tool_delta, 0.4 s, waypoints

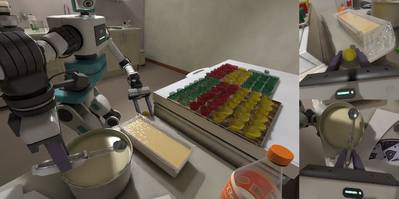R -194 324 231, 2 100 5, 54 3 -84, 26. L 4 499 654, 33 55 -77, -92 0 -39, 56. Camera 522, 2 52 85, 100 -5 0

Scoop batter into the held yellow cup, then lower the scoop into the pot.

R481495493503493470474 L500500500498500500499
